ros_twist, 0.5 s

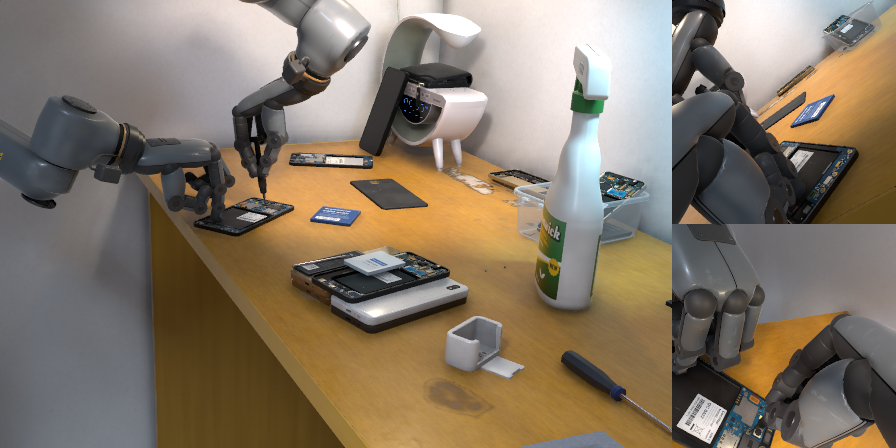R 544 -141 61, 1 1 -100, -26 96 0, 0, tips 20 41 122, 24 52 124, 6 58 125, -14 43 56. L 465 -154 16, 46 -13 -88, -85 23 -48, 0, tips 23 -44 81, 23 -39 120, 6 -44 75, -13 -40 67. Base. Camera -174 -1048 377, 65 68 -32, 73 -68 4

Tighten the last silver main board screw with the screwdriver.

right_twist: {linear: {x: 0.000, y: 0.000, z: 0.000}, angular: {x: 0.00, y: 0.00, z: 0.00}}
right_gripper: {position: 0.000}
right_thumb: {thumb_x: 0.000, thumb_y: 0.000, thumb_z: 0.000}
right_index: {index_x: 0.000, index_y: 0.000, index_z: 0.000}
right_middle: {middle_x: 0.000, middle_y: 0.000, middle_z: 0.000}
right_ring: {ring_x: 0.000, ring_y: 0.000, ring_z: 0.000}
left_twist: {linear: {x: 0.000, y: 0.000, z: 0.000}, angular: {x: 0.00, y: 0.00, z: 0.00}}
left_gripper: {position: 0.000}
left_thumb: {thumb_x: 0.000, thumb_y: 0.000, thumb_z: 0.000}
left_index: {index_x: 0.000, index_y: 0.000, index_z: 0.000}
left_middle: {middle_x: 0.000, middle_y: 0.000, middle_z: 0.000}
left_ring: {ring_x: 0.000, ring_y: 0.000, ring_z: 0.000}
cmd_vel: {linear: {x: 0.000, y: 0.000}, angular: {z: 0.000}}
